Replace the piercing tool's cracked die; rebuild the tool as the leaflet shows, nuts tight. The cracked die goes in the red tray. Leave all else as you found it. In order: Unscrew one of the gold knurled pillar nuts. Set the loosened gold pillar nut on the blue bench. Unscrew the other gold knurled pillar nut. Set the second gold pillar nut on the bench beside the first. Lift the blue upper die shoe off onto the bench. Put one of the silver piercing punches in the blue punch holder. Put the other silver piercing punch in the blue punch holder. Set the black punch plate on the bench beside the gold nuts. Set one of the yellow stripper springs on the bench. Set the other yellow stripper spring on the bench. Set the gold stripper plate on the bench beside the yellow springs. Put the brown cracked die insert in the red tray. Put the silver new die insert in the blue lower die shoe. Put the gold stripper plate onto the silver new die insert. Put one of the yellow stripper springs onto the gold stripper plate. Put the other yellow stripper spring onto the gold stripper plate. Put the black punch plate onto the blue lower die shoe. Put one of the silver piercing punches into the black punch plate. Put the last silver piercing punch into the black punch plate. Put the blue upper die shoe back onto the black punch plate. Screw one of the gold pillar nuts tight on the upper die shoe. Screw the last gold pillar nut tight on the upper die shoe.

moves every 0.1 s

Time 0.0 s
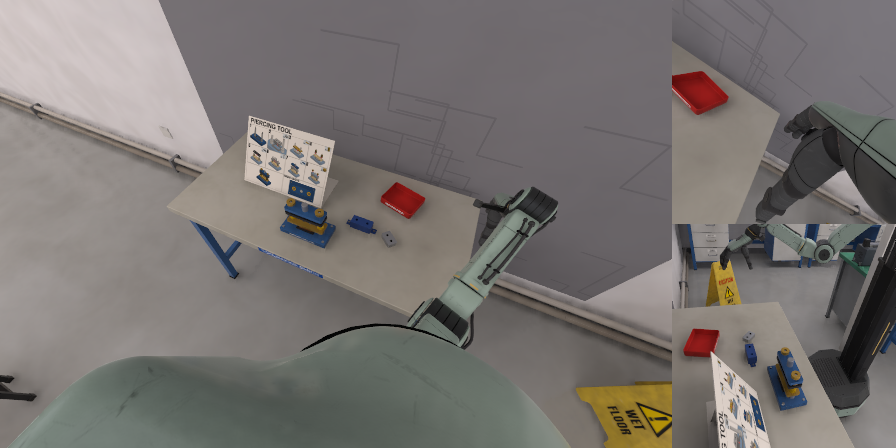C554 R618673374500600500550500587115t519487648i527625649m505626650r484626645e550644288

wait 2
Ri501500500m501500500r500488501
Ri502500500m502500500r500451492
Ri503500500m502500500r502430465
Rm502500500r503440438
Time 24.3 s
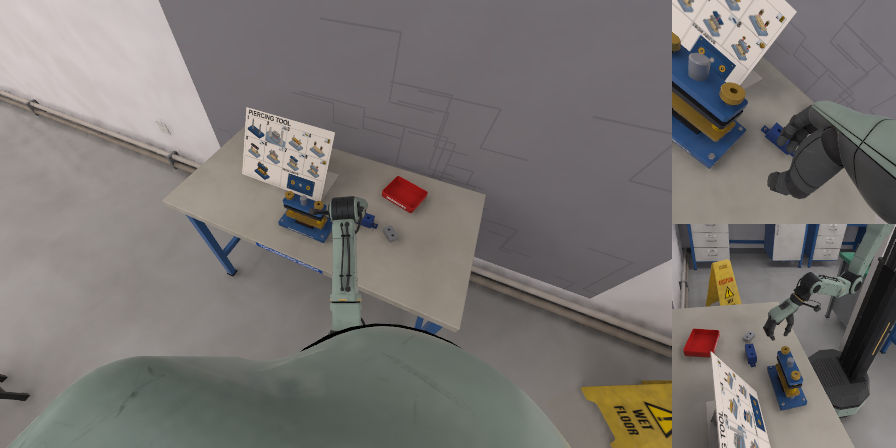C554 R509695394500600500533500594045t519524649i531588650m508588650r487548580e504660279

R464470521500494500500
R465471520500494501500
R466472520500494501500
R470475519500495500500
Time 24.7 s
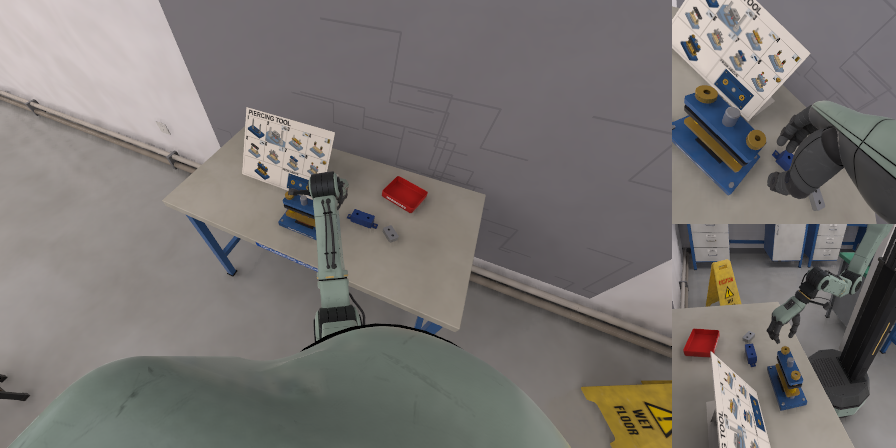C554 R494682403500600500524500597045t519524649i531588650m508588650r487548580e500655291

R474478516500497500500
R479484512500498501500
R484490510500498501500
R490497507
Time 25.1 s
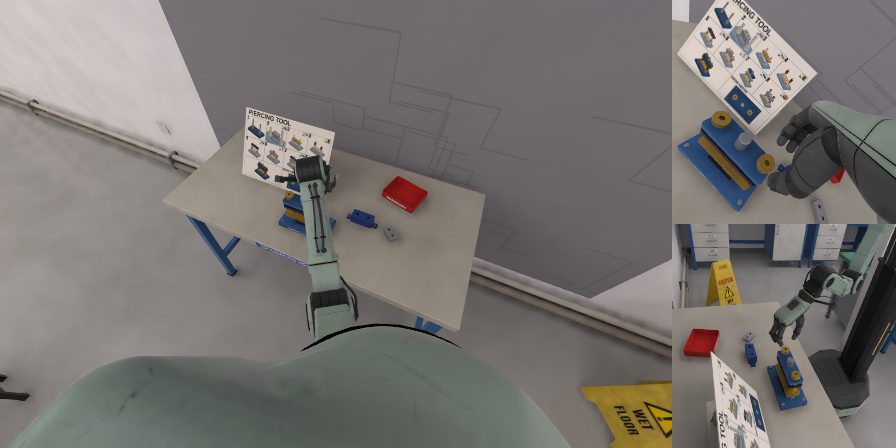C554 R485676409500600500521500598045t519524649i531588650m508588650r487548580e496650299

R495502503
R498503501
hold
hold
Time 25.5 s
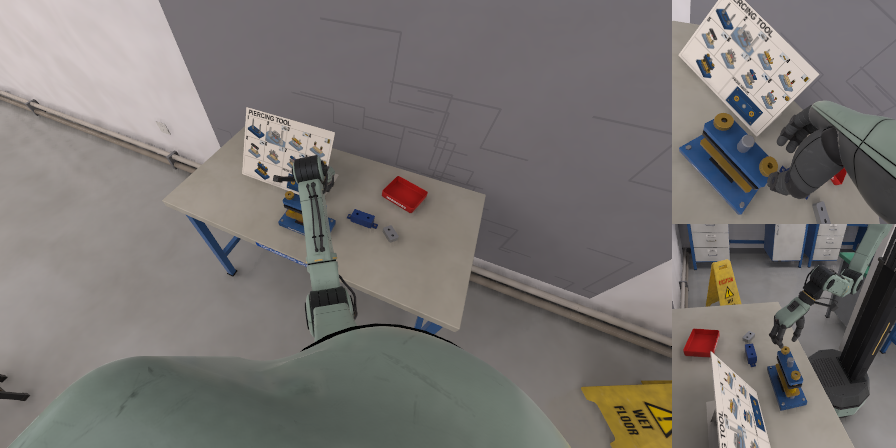C554 R484677409500600500521500598045t519524649i531588650m508588650r487548580e495649299

R500504500
R500509500
R500514500
R500517500
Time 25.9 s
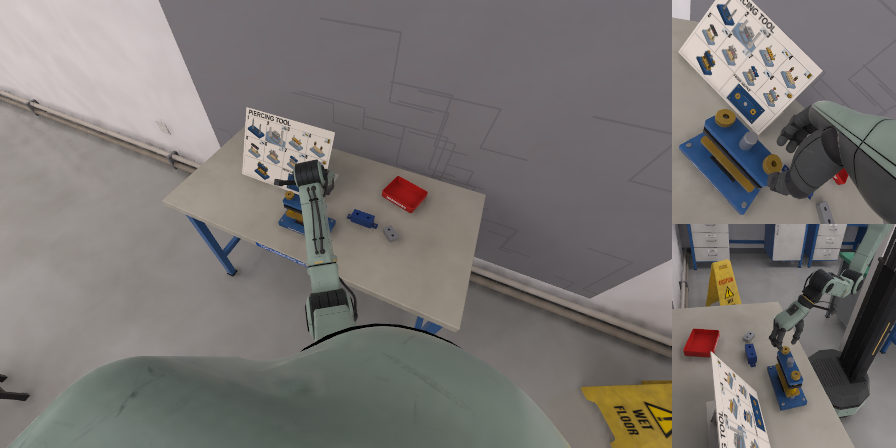C554 R484681409500600500521500598045t519524649i531588650m508588650r487548580e495650298

R500518499
R500515500
R500511500
R500507500
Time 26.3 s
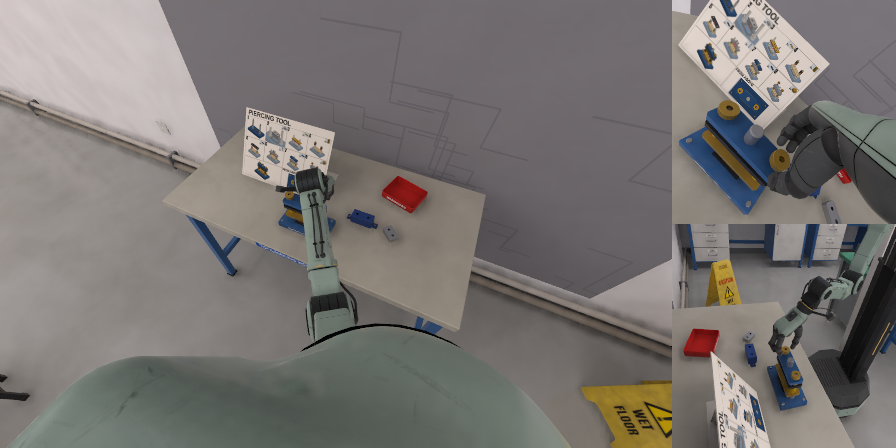C554 R484687409500600500521500598045t519524649i531588650m508588650r487548580e496651297

hold
hold
R500500500
hold
R501500500
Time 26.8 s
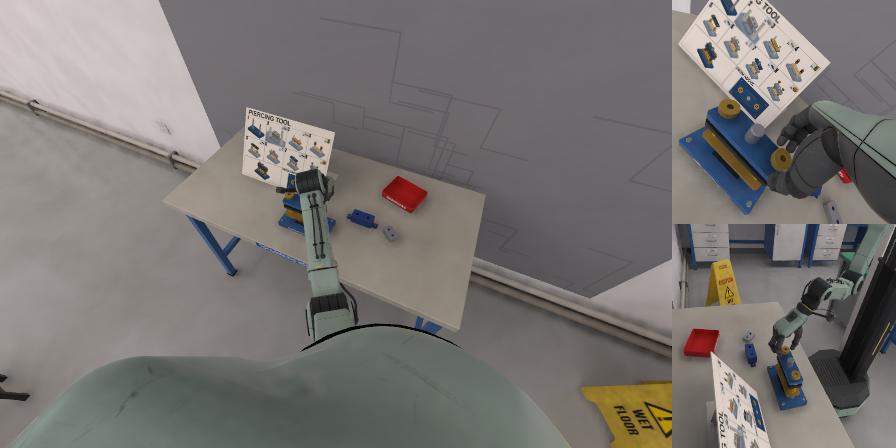C554 R484688409500600500521500598045t519524649i531588650m508588650r487548580e496651296

R504500504t500496500i500504500m500504500
R507500508t500493500i500507500m500507500
R508499510
R508500510
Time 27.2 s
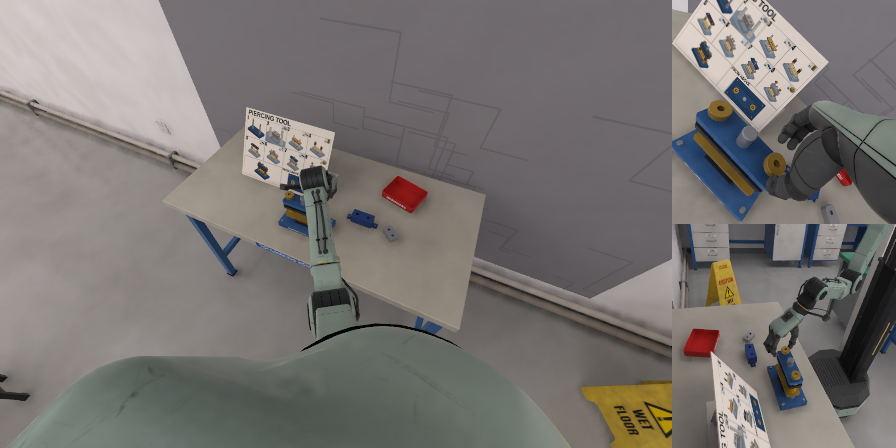C554 R486688412500600500521500598057t519518649i531594650m508594650r487548580e496650299

R507500510
R508499510
R508499513
R507500516t501507499
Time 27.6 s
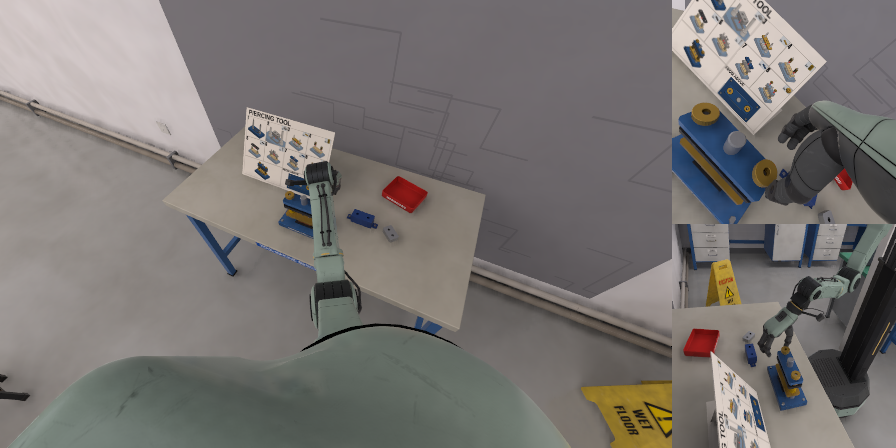C554 R490688418500600499521501598065t516511649i531595650m508595650r487548580e497647303

R500500517t503508499
R492500516t506508499
R484500510
R479500504t508502501
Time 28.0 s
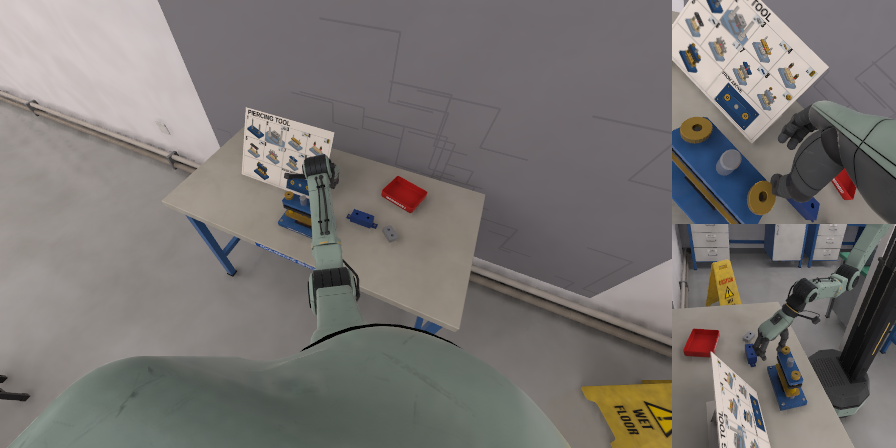C554 R487688423500600500521500598050t516526647i531595650m508595650r487548580e496643308

R480501496t509496502
R484502489t506491502
R491502484t502489501
R500501483t498491500
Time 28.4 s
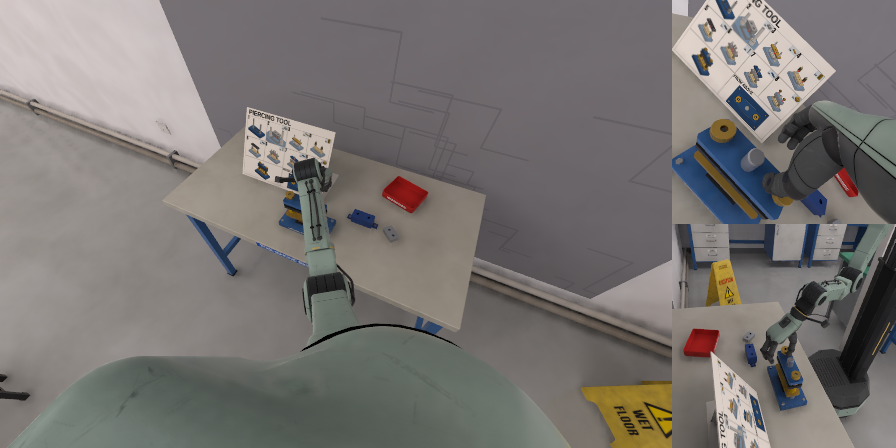C554 R482688419500600500521500598058t526518649i531595650m508595650r487548580e494645306

R508500486t496493500
R512500489t495496500
R509500491t494500500
R503500492t495503500
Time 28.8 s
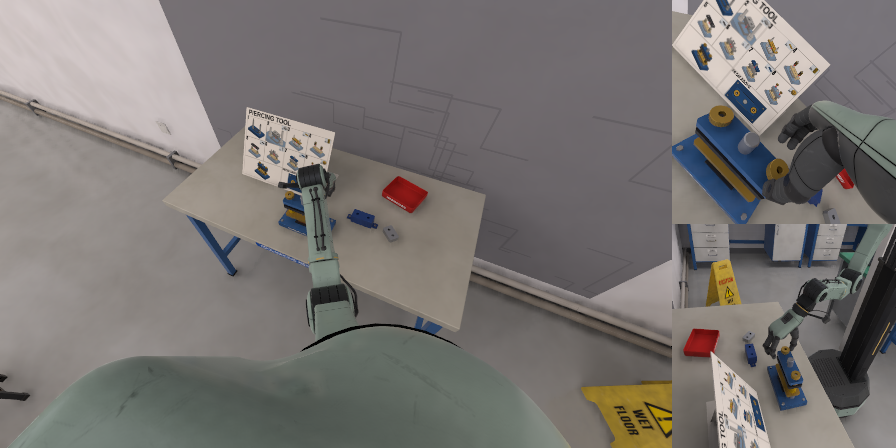C554 R485688414500600500521500598064t520512649i531595650m508595650r487548580e496649300

R499500491t497504500
R497500488t499504500
R497499490t500503500
R499500493
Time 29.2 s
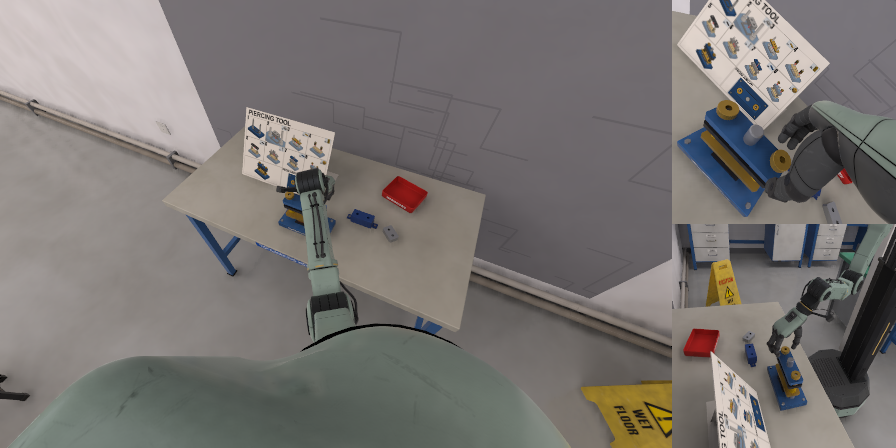C554 R484688410500600500521500598060t519516649i531595650m508595650r487548580e496651297

hold
hold
hold
hold
Rt501502500i500498500m500498500
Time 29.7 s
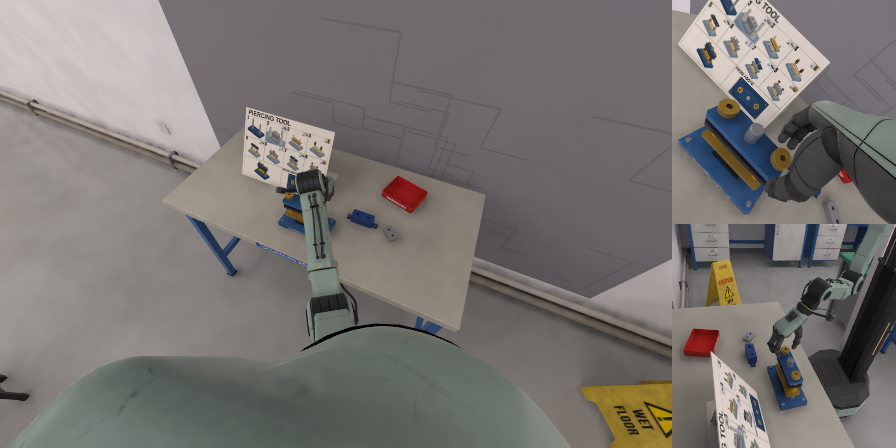C554 R484688409500600500521500598060t519516649i531595650m508595650r487548580e496651296

Rt501505500i500495500m500495500
Rm500495500
Rt500505500i500495500m500495500
Rt500504500i500495500m500495500
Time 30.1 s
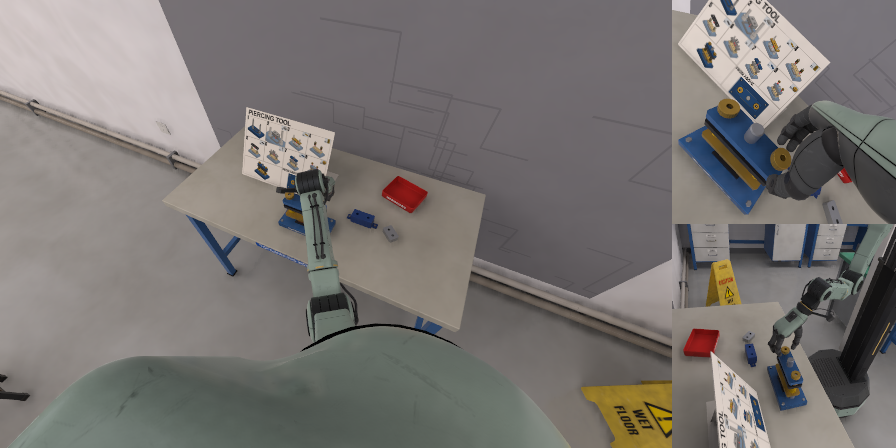C554 R484688409500600500521500598050t520521649i531590650m508590650r487548580e496651296

Rt500504500i500495500m500495500
Rt500504500i500496500m500495500
Rt500504500i500496500m500495500
Rt500504500i500496500m500495500
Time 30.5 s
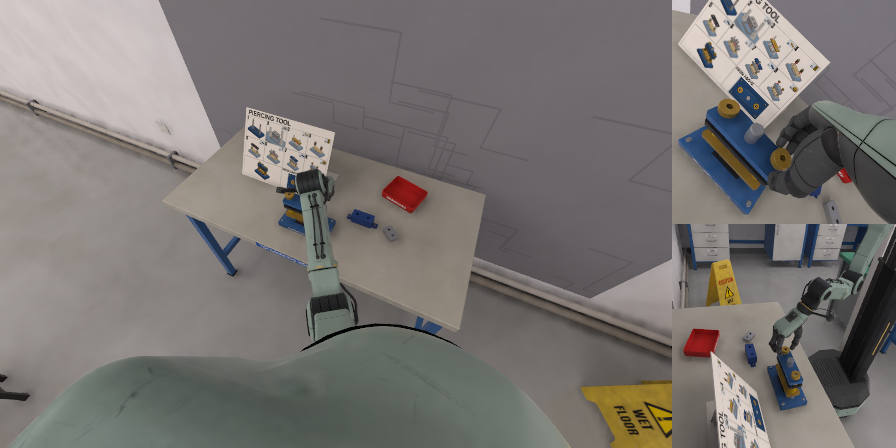C554 R484688409500600500521500598039t520526649i531584650m508584650r487548580e496651296

Rt500505500i500496500m500495500
Rt500505500i500496500m500495500
Rt499505500i500496500m500495500
Rt499505500i500496500m500495500
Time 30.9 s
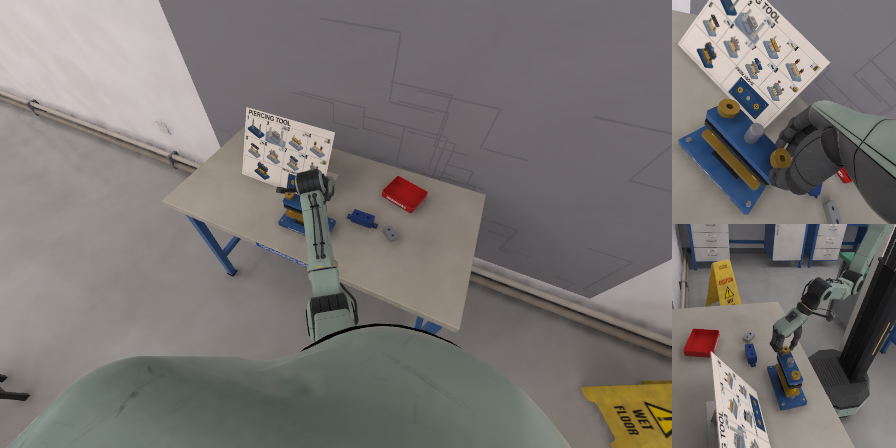C554 R484688409500600500521500598029t520531649i531579650m508578650r487548580e496651296

Rt499500500i500495500m500500499
Rt500505499i499499500m500497499
Rt501512497i499496499m500494498r500500497
Rt502515496i499495498m500492497r500500496
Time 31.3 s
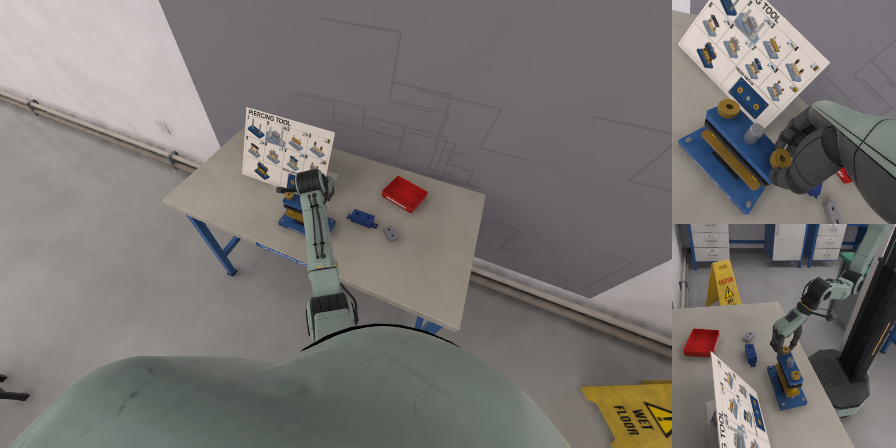C554 R484688409500600500521500598026t519532649i531578650m508577650r487548579e496651296

hold
Rt501514496i499493498m500492497r500500496
Rt501514497
Rr500500497
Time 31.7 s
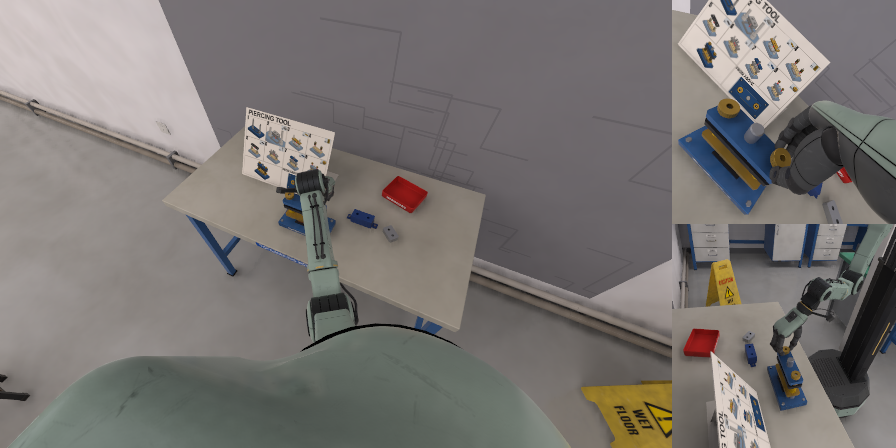C554 R484688409500600500521500598025t520533648i531578650m508577650r487548574e496651296

Rr500501497
hold
R499499500r500501497
R499494500
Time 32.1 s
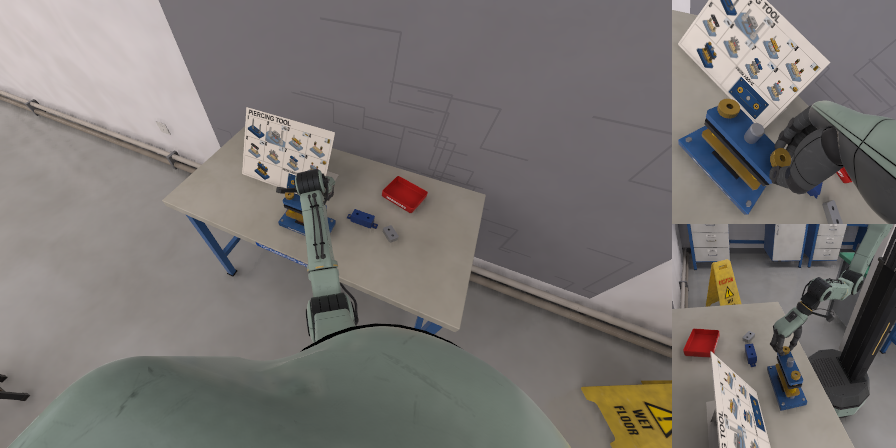C554 R484688409500600500521500598025t520533649i531578650m508577650r487549571e496651296

R500488499r500501497
R501482499
R502481498r500501498
R508488495t501515496r499502499
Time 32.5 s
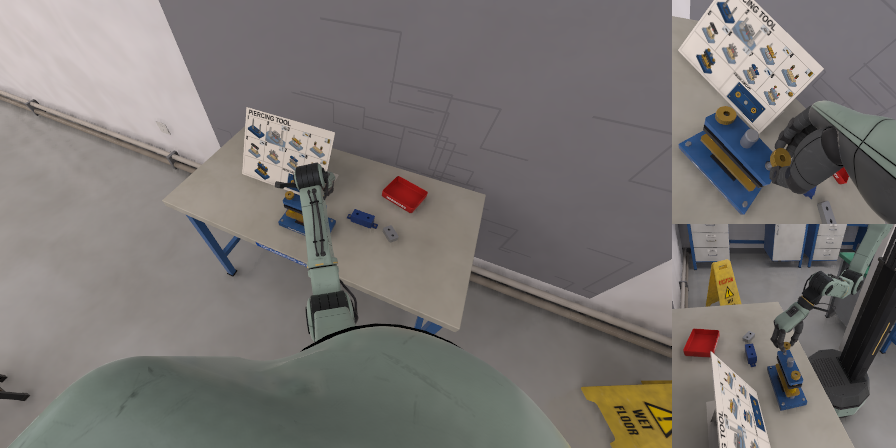C554 R484682409500600500521500598025t520533649i531578650m508577650r487550568e496651297

R514498492500501500500t501517495i499492498m499491497
R522510487500503500500t502519495i499491498m499490497
R527520484500504500500m499489496
R531527481500505500500t502519495i498490497
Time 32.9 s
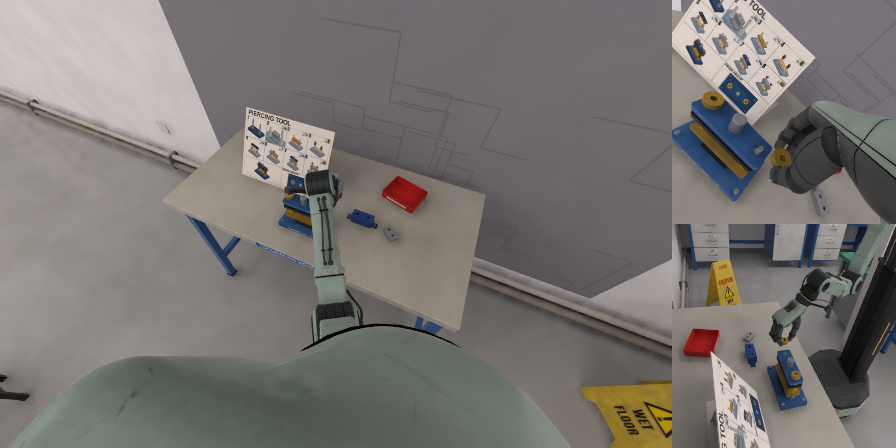C554 R493685403500600500525500597024t520534649i531578650m508577650r486552567e499654291

R534529479500506500500
R535531479500506500500
R535531479500506499500
R535531479500507499500
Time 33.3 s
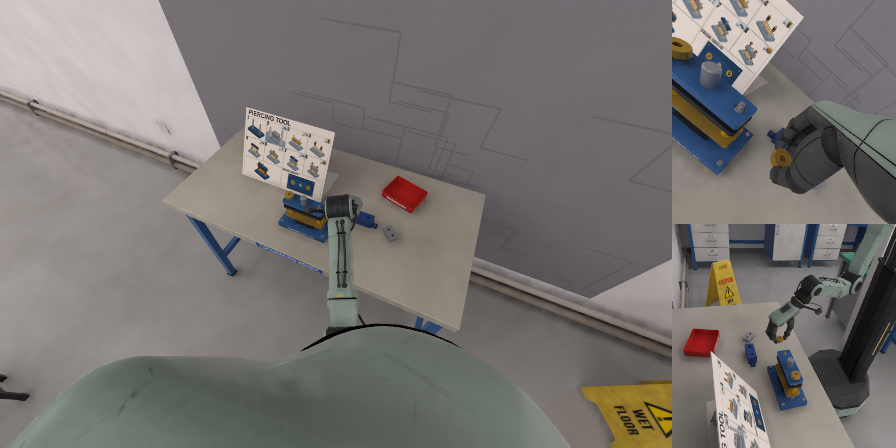C554 R509699394500600500534500594024t520533649i531577650m507576650r486552567e504660280

R534530479500506500500
R532529480500505500500
R528526483500505499500
R522522487500504499500
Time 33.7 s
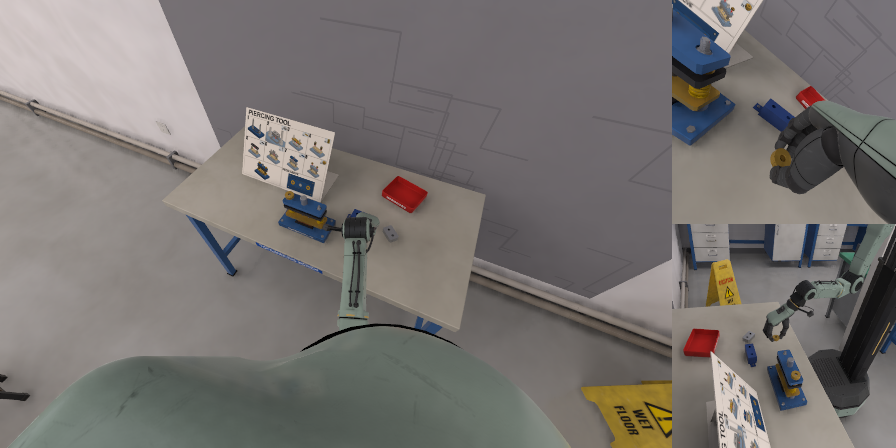C554 R523712385500600500542500591024t520533649i531577650m507576650r486552567e506663271

R516519490
R509514494500501500500
R504510497
R502505499
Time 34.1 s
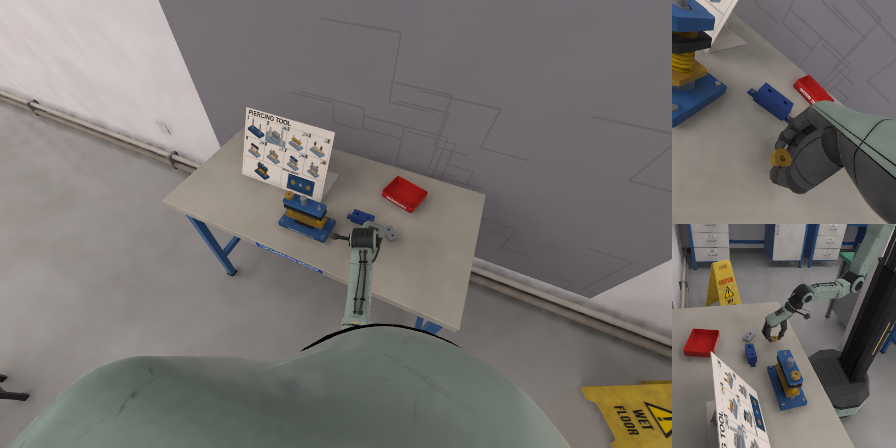C554 R527719382500600500543500590024t520533649i531577650m507576650r486552567e507663268

hold
hold
hold
R500502500500500499500
R500506501
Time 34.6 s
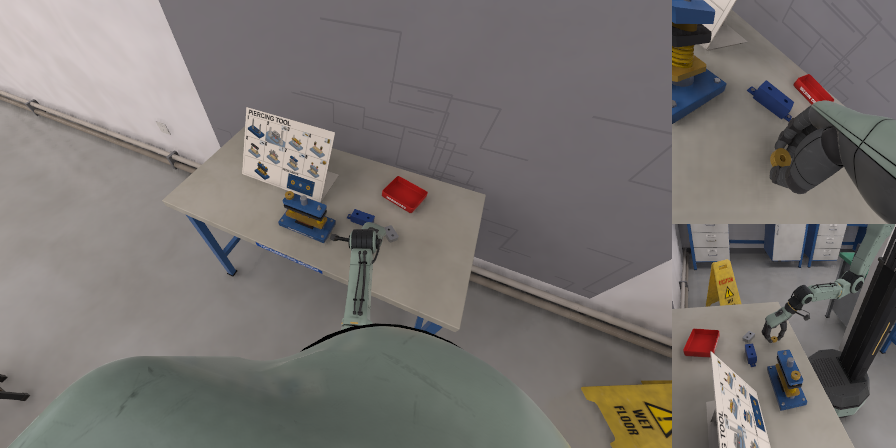C554 R528719382500600500543500590024t520533649i531577650m507576650r486552567e507663268

R500509501
R500510500
R500508499
R500505500
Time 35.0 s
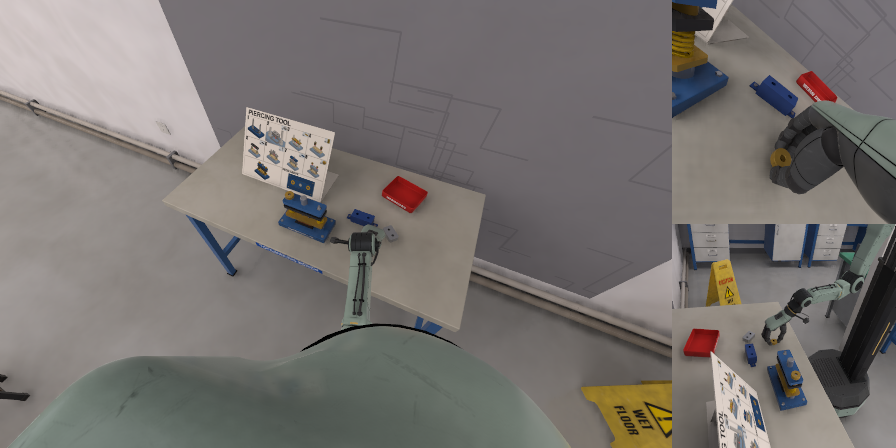C554 R528724382501600500543500590024t520533649i531577650m507576650r486552567e507663268

hold
R500502500
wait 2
Rt500510498i499496499m500495499
Rt500499500i500499500m500499500
Ri500501500m500501500
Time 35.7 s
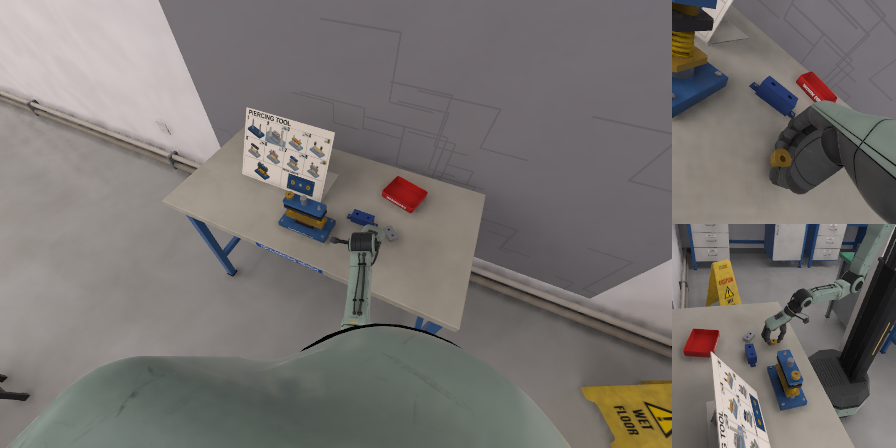C554 R528724383501600500543499590026t519532649i531577650m507576650r486552567e507663268

R500503499
Rt500500499i500501500m500501500
R500501499i500501500m500501500
R500496500t500495500i500505500m500505500r500500501
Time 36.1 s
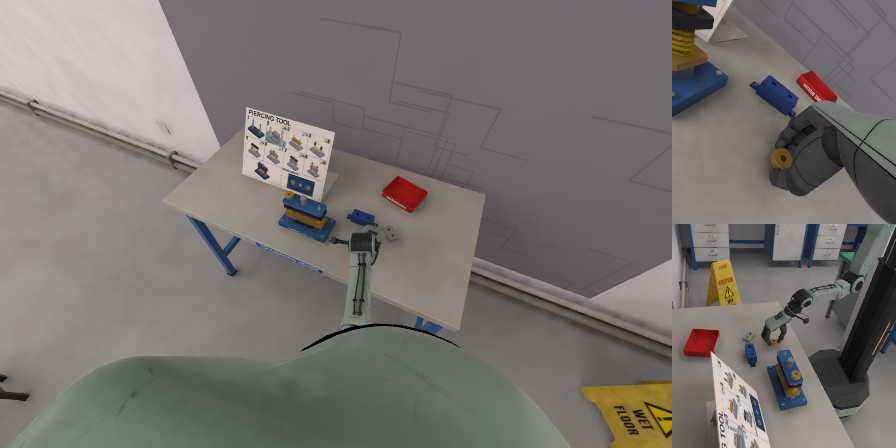C554 R528724383501600500543499590029t520531648i531579650m507578650r486552567e507663268

R500489500t500492500i500510499m500511499r500498505
R499478500i500510500m501511499r500499506
R497469501500501500500t500496500i500505500m501506500r500499506
R491463505500503500500r501499506
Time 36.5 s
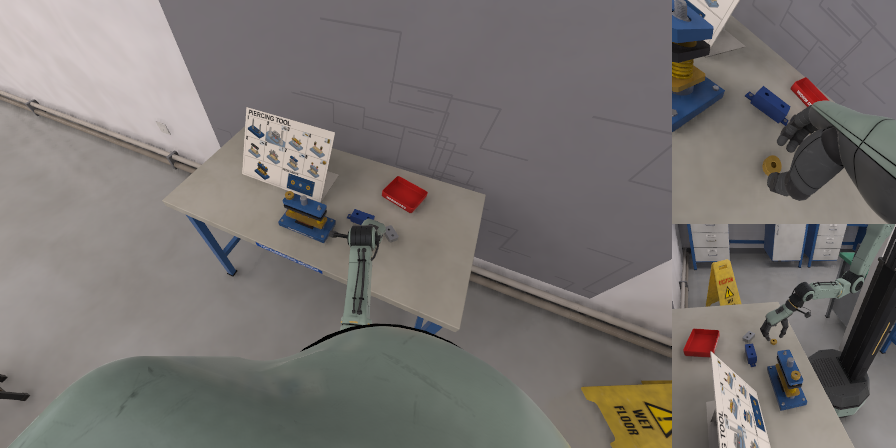C554 R527715383501600501544499590046t519523648i531589650m508589649r486551573e507663268

R483461510500504500500r501498505
R474464515499505500500r500498505
R467467519499507500500r500499503
R462472521499507500500
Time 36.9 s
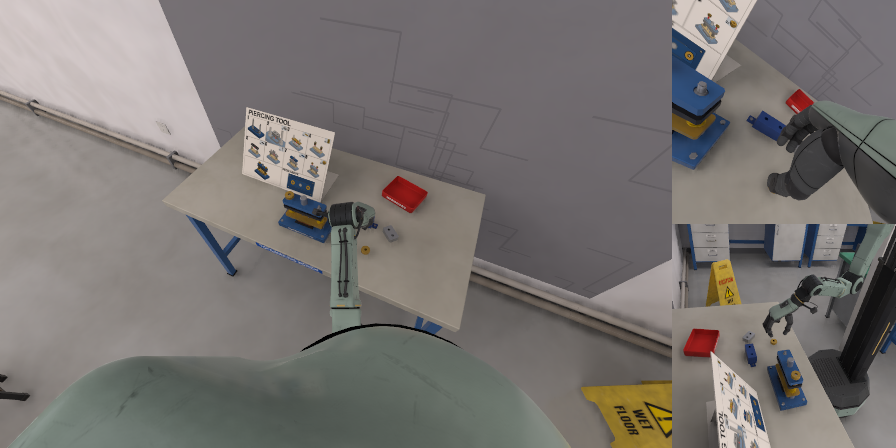C554 R514698390501600500553499585047t519523648i531589650m508589650r486548580e504661276

R460477522500507500500
R459480523500508500500
R458482523500508500500
R458484523500508500500
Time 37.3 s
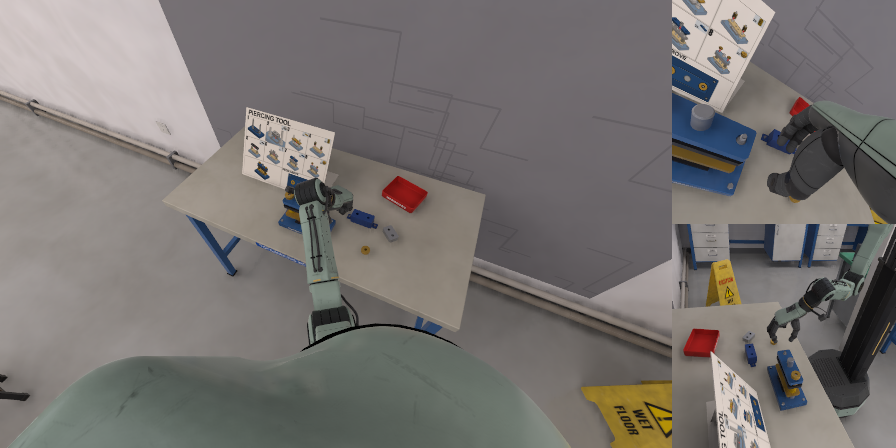C554 R498690399501600500562499579047t519523648i531589650m508589650r487548580e496655290

R458485523500508501500
R457485524500508501500
R457485523500508500500
R458485523500507500500
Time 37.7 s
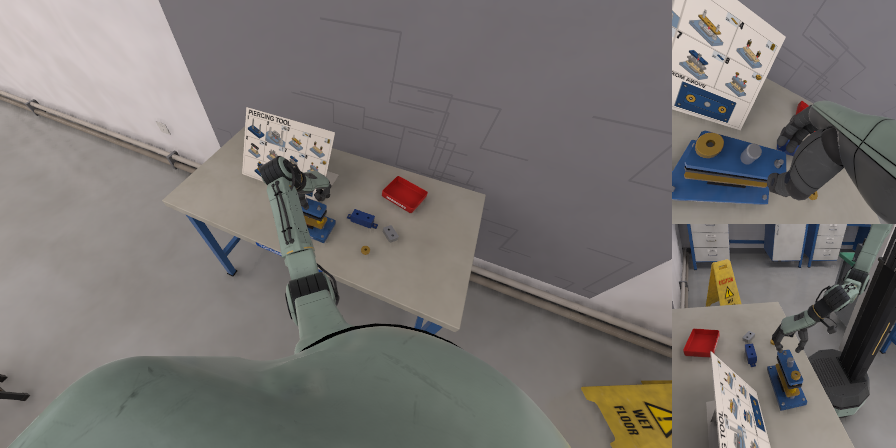C554 R477683411501600500572499569047t519523648i531589650m508589650r487548580e485644304

R459486523500506501500
R462486521500506501500
R466488518500505500500
R473492515501503500500
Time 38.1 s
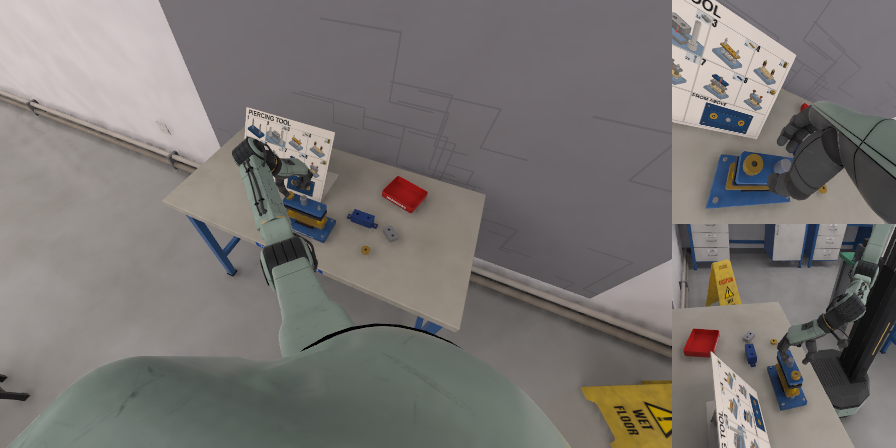C554 R463678419501600499578500563047t519523648i531589650m508589650r487548580e474628317

R479496511
R487501507500501501500
R494504503
R498504501
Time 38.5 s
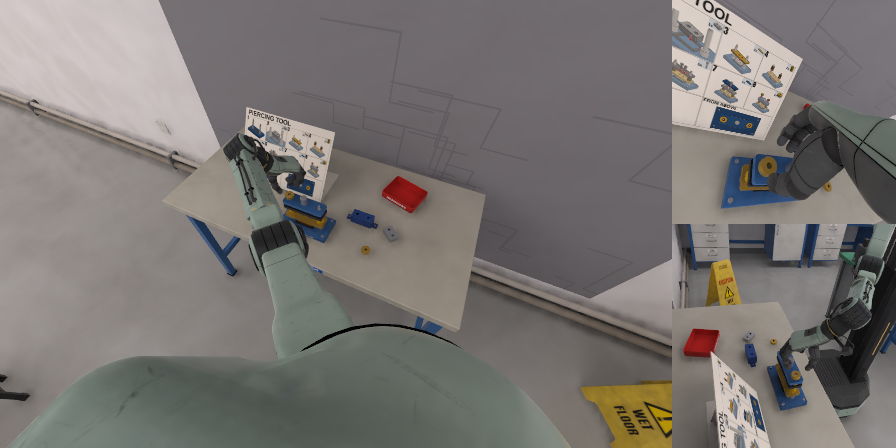C554 R456678422500600499579500562047t519523648i531589650m508589650r487548580e469619322

hold
hold
hold
R500504500
R500508500
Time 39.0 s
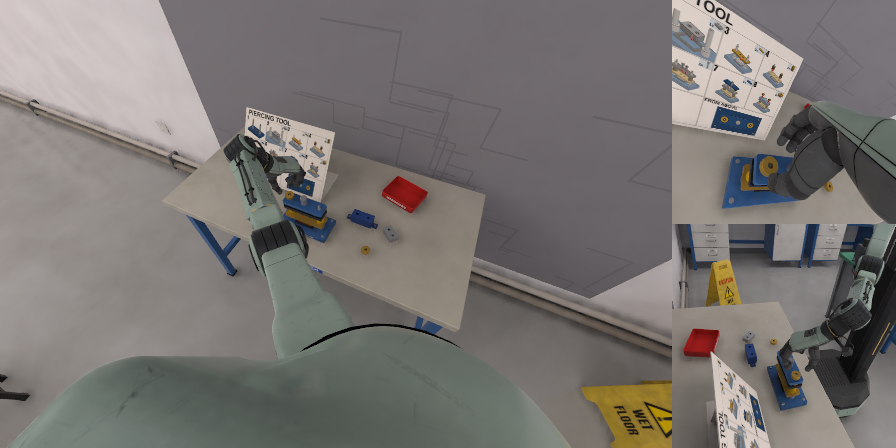C554 R456679423500600500579500562047t519523648i531589650m508589650r487548580e469619322

R500514500
R500518500
R500518500
R500515500
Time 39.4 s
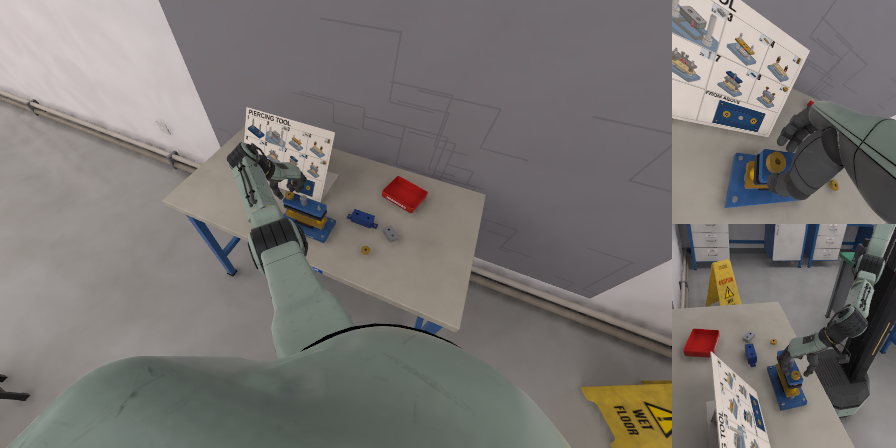C554 R456686423500600499579500562047t519523648i531589650m508589650r487548580e469618323

R500510500
R500506500
hold
hold
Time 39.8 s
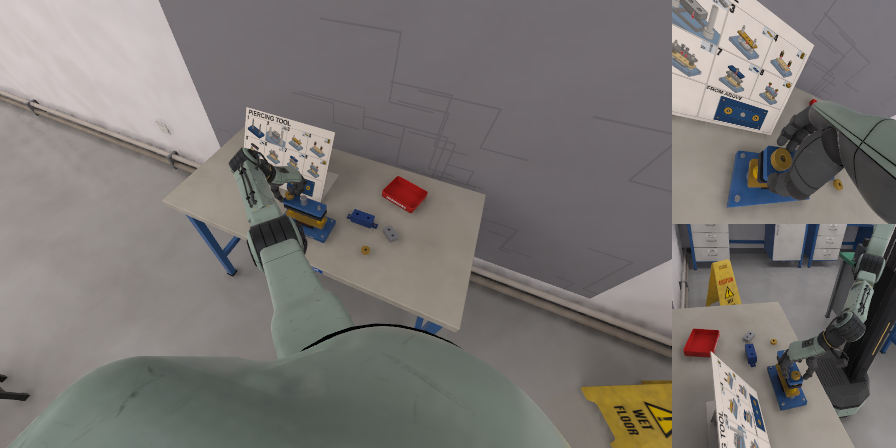C554 R456690423500600500579500562047t519523648i531589650m508589650r487548580e469617323

hold
hold
Rt500503500i500498500m500497500
Rt500505500i500496500m500495500
Rm500495500
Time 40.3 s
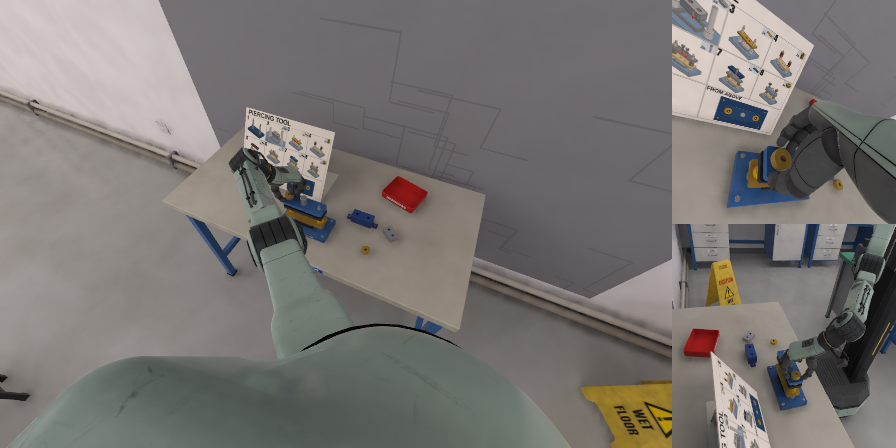C554 R456689423500600500579500562040t520526648i531586650m508585650r487548580e469617323

Rt500504500i500496500m500495500
Rt500503500i500496500m500495500
Rt500503500i500496500m500495500
Rt500504500i500496500m500495500
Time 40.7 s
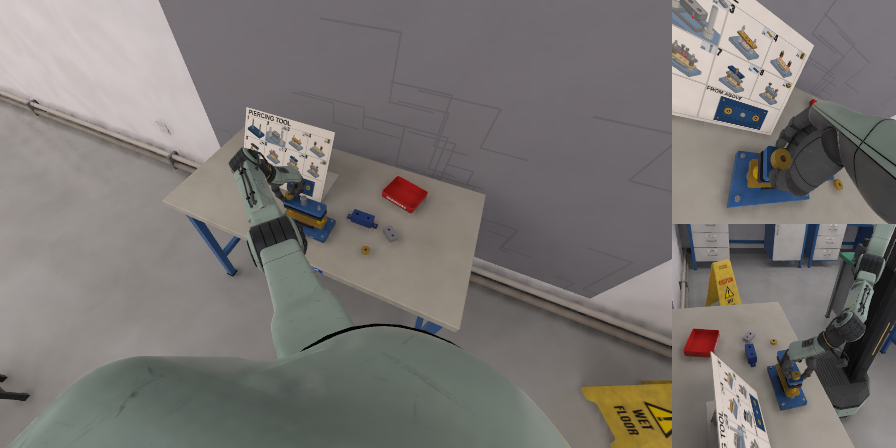C554 R456689423500600500579500562031t520530649i531581650m508580650r487548580e469617323

Rt500504500i500496500m500498500
Rt500504500i500496500m500500499
Rt499500500i500501500m500499499
Rt501516496i499493498m500490497r500500498
Rt503532489i498485496m499483494r500500496
